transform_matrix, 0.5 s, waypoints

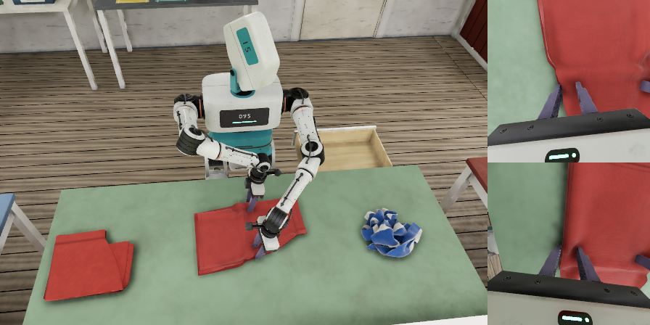R 365 3 816, 8 -17 -98, 100 3 8, 39. L 586 7 817, -5 -22 -98, -99 -13 8, 37. Base. Camera 1251 -136 2125, -65 8 -75, 11 99 1
right matrix: -0.013 0.996 0.084 0.365 0.985 0.027 -0.173 0.003 -0.174 0.081 -0.981 0.816; gripper: 0.039
left matrix: 0.149 -0.988 -0.050 0.586 -0.967 -0.135 -0.216 0.007 0.207 0.080 -0.975 0.817; gripper: 0.037
base: 0.000 0.000 0.000

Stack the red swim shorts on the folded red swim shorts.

right matrix: -0.010 0.995 0.099 0.370 0.984 0.028 -0.176 0.002 -0.177 0.096 -0.979 0.814; gripper: 0.030
left matrix: 0.152 -0.986 -0.067 0.581 -0.966 -0.134 -0.220 0.006 0.208 0.098 -0.973 0.816; gripper: 0.028
